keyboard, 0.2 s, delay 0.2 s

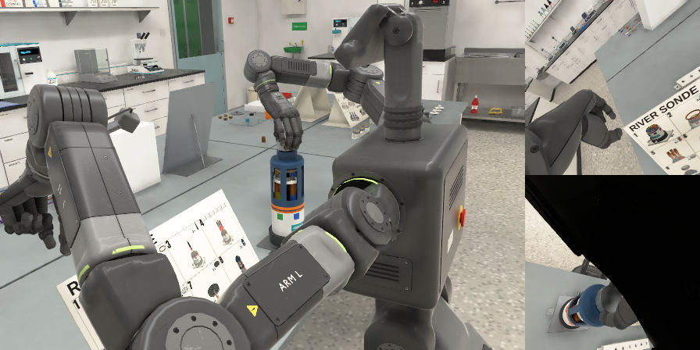R 56 322 1132, 0 100 0, 59 0 -81, 50, tips 15 13 125, 21 79 126, 4 78 126, -12 77 122, -27 80 109. L -304 294 545, 0 100 0, 85 0 -52, 9, tips 15 -30 124, 15 -65 125, 6 -43 74, -10 -40 66, -22 -39 60. Base. Camera 626, -1 34 94, 100 3 0

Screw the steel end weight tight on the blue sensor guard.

R> f1 e22 x18 thumb 0 6 -2 index -1 -6 -1 middle 0 -5 -1 ring 0 -2 0 L> w1
